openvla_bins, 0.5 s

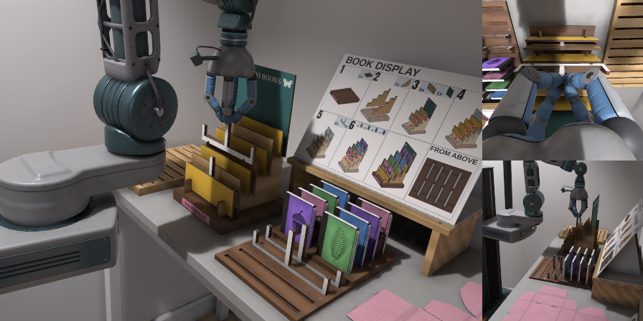R -28 -104 956, -7 93 37, 11 -36 93, 6, tips 0 -13 156, 12 0 156, 0 12 157, -14 0 157. Base. Camera 492, 8 -93 -36

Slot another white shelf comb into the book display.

129 135 134 130 130 127 0 128 127 129 128 128 128 127 128 128 129 128 127 128 128 128
